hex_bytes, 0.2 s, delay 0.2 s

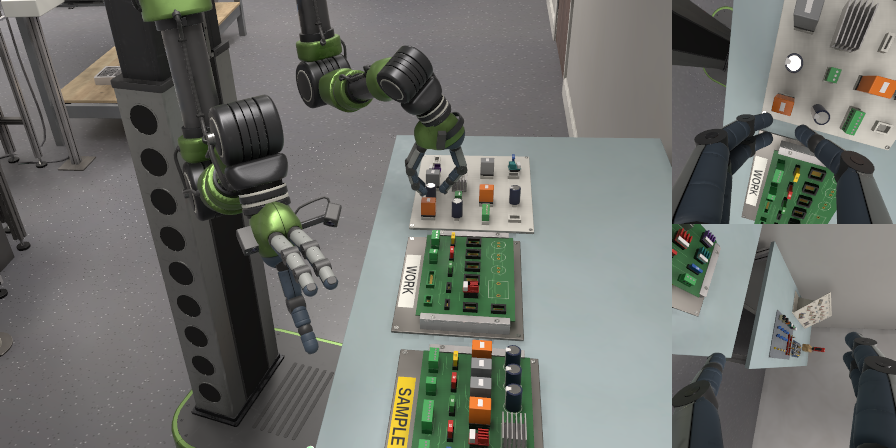R -67 530 636, 36 41 -84, 16 -91 -38, 126, tips 0 -75 146, 12 74 147, -12 74 147. L 129 705 1198, -10 99 4, 99 10 -3, 23, tips 0 21 145, 12 -20 147, -12 -19 146. Base. Camera 787, -4 54 84, 100 8 0

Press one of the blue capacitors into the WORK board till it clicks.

8008008008008008000008008008008008008008008008008B17FB85F7F57E7873CFC800800800800800800800800800800800800
